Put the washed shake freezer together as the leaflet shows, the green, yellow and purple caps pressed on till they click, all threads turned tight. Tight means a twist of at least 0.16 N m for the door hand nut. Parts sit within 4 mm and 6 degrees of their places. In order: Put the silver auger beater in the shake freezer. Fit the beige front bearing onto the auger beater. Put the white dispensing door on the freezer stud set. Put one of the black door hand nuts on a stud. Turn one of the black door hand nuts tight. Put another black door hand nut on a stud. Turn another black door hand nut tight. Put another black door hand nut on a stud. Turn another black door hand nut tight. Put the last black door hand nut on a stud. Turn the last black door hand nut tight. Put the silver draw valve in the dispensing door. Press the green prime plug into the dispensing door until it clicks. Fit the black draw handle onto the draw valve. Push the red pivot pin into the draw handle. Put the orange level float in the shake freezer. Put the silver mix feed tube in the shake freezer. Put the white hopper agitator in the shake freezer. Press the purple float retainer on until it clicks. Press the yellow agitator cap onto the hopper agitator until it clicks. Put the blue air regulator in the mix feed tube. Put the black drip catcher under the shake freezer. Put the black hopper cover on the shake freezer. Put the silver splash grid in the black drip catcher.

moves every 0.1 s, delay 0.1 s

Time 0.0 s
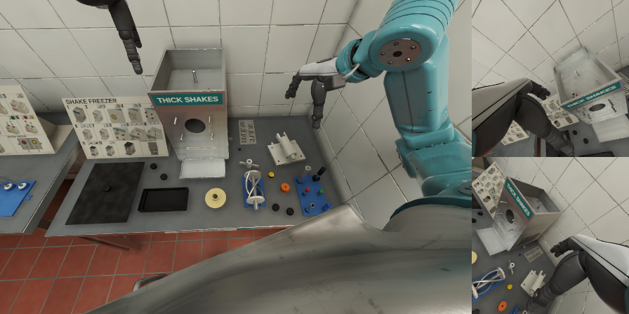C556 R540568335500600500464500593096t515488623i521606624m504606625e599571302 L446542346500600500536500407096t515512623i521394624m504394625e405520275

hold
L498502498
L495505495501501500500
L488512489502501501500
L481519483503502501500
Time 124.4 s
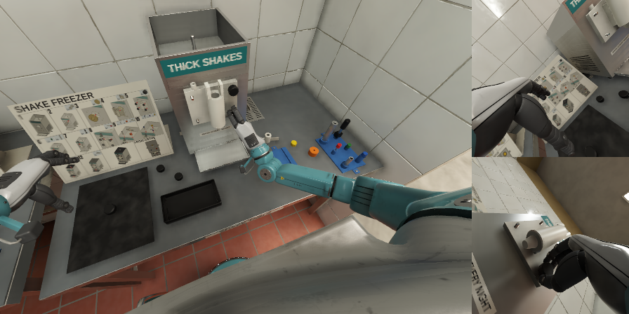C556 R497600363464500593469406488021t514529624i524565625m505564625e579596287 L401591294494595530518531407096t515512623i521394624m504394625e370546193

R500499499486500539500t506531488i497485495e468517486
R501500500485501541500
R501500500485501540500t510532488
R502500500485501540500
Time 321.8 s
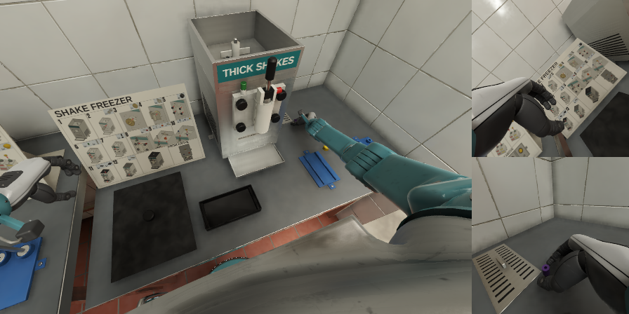C556 R572650408454571553576500565014t516527625i516567626m506543574e580585302 L401591294494595531518531407036t516479624i524428625m506428625e371547194

Rt500506500i500494500
Rt499506500i500494500
Rt499506500i500494500
Rt499504499i500496499
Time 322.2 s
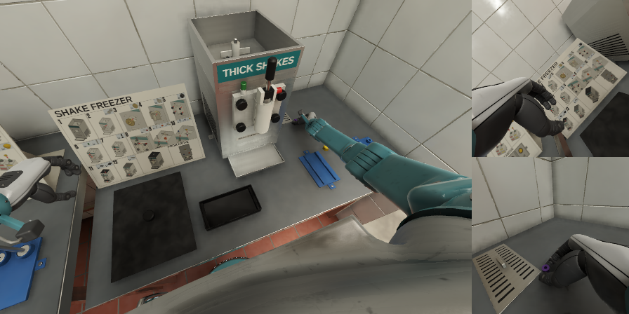C556 R572650409454571554576500565004t516533625i516561626m506543574e580585302 L401591294494595531518531407036t516479624i524428625m506428625e371547194

Rt501510496i502490496m500500498
Rt501516494i503484494m500500497
Ri502486494
R500497500t500510497i501491497m500500497
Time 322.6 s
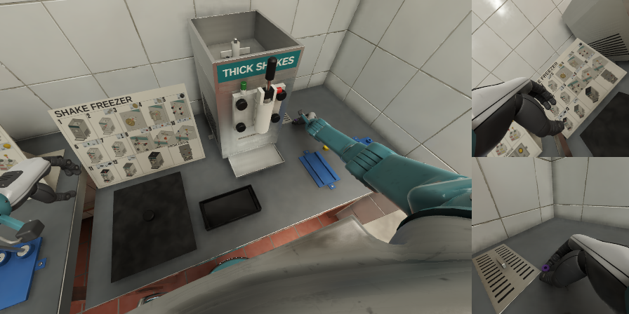C556 R573650408454571553576500565003t516534625i516560625m506544572e580585302 L401591294494595531518531407036t516479624i524428625m506428625e371547194

R500491500t501508498i501493498m500500497
R499484496500498498500m500500497
R496478488499496494500m500500497
R494480479498493489500i501491497m500500497
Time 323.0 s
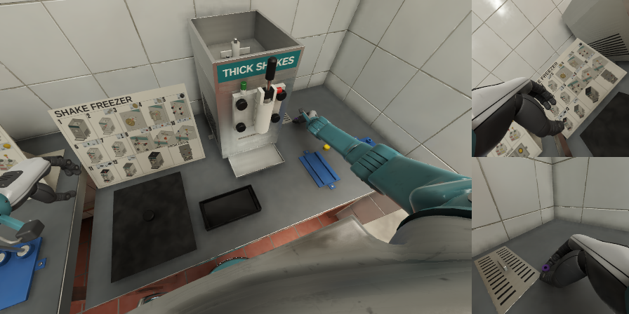C556 R572645407455572553575498567003t516534625i516560626m506544569e588584298 L401591294494595531518531407036t516479624i524428625m506428625e371547194

R491488473497491486500t501510497i502489497m500500497e531492484
R490496470497489485500t501512496i502488496m500500497
R490500469497489484500t501514495i502486495m500500497
R490500469496489483500t501515494i502485494
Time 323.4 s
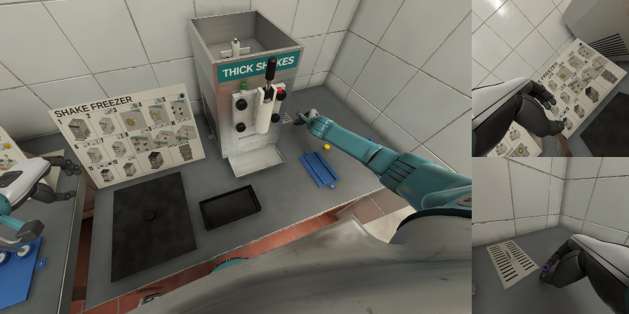C556 R569641395464582544563486576003t516534625i516560626m506544565e599581291 L401591294494595531518531407036t516479624i524428625m506428625e371547194

R490499469496489484500t501517494i502483494m500501498
R490500469497489484500i503484494
R490501468497489484500
R490500469496489483500
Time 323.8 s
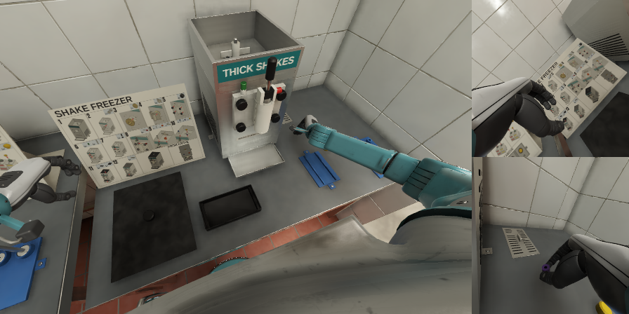C556 R566641381480591536546476586003t516535624i516560625m507545563e606578287 L401591294494595531518531407036t516479624i524428625m506428625e371547194

R490499469496490483500
R490500469497490484500
R490500468497489484500e507493498
R490501468496489484500e505494499
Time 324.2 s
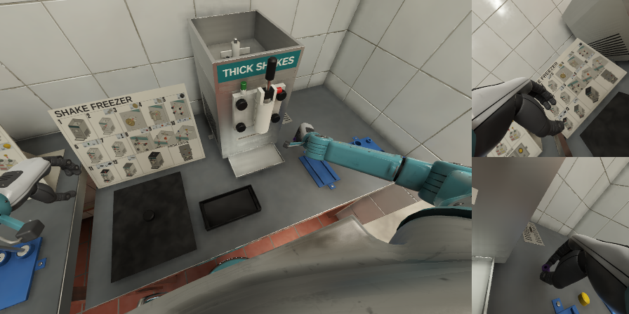C556 R562641368498595531526471592003t515535624i516560625m507545563e609575285 L401591294494595531518531407036t516479624i524428625m506428625e371547194

R490500469496490484500t502515495i502485494e503497499
R489501468496490484500t502513496i502487495
R489501468497489483500t502511496i501489496
R490501468497489483500t502513496i502487496
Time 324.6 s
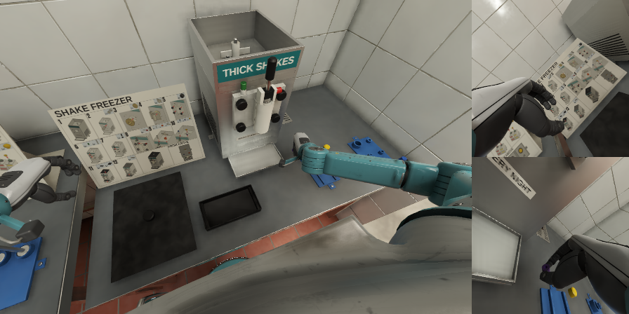C556 R559641354517595527504472596003t516535624i516560625m507545563e610575284 L401591294494595531518531407036t516479624i524428625m506428625e371547194

R490501469496490484500t501508498i501492498
R490501468496490484500t501507498i501493498
R489501468497489483500
R490501468497489483500
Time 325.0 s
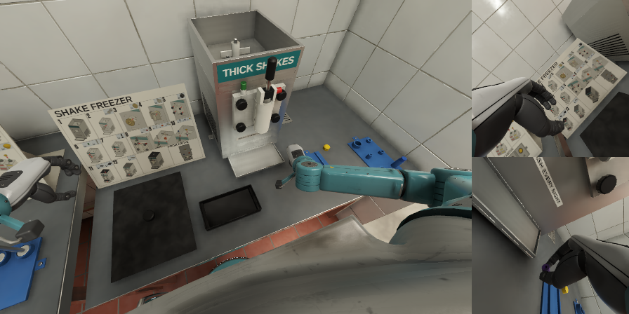C556 R555641338538589527479479596004t516534624i516560626m507545563e609578283 L401591294494595531518531407036t516479624i524428625m506428625e371547194

R490502468497490484500
R490502467496490484500e490511499
R490502467496490483500
R491504470497490484500
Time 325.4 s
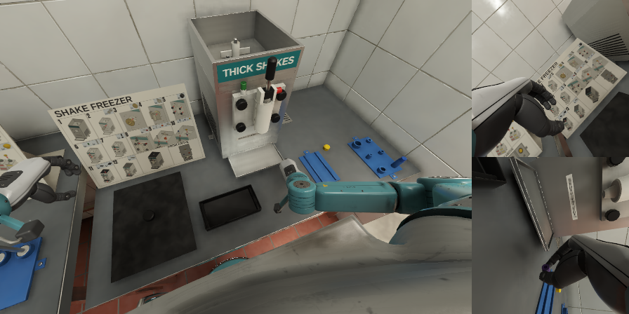C556 R551641324554579530461491592004t516534624i516560625m507545563e605583282 L401591294494595531518531407036t516479624i524428625m506428625e371547194

R491510473498492486500
R494515481498494490500
R497516490
R500511497499499499500
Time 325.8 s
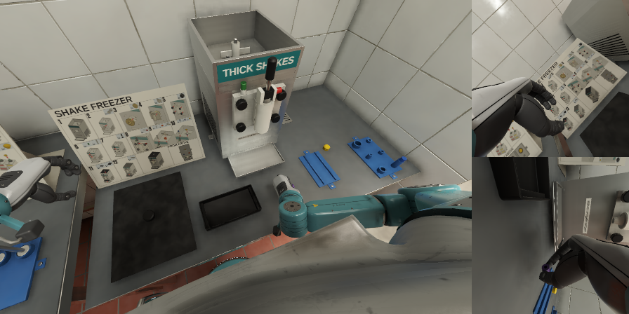C556 R549645316562571534452500588004t516534624i516560625m507545563e601588279 L401591294494595531518531407036t516479624i524428625m506428625e371547194

R500505499
R500502500500500500500
hold
R500500500
